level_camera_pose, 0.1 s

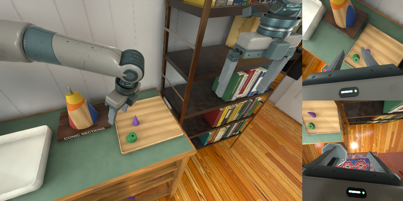R 280 268 343, 1 100 0, 99 -1 14, 128. L -134 428 382, -31 94 16, 49 2 87, 68. Base. Camera 577, 0 67 74, 100 0 0
R570567336501600500599499514128 L466607345469594516549502587068 B500500500

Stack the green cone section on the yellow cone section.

L479617340474595514555503584065
